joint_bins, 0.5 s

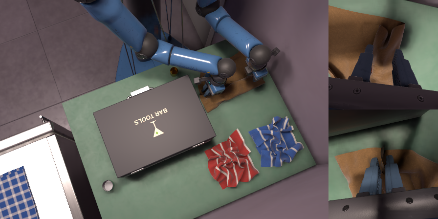R joints -52 21 75 -12 -105 -41, 388 107 25, 5 -25 -97, -100 -1 -5, 13. L joints 12 -4 116 -9 -107 -104, 403 321 73, 6 17 -98, 100 1 6, 35. Torso joints 687. Base. Camera 674 -210 1339, -21 8 -97, 37 93 0

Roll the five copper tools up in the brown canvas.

126 124 135 128 126 130 0 128 128 128 128 128 128 95 128 128 128 128
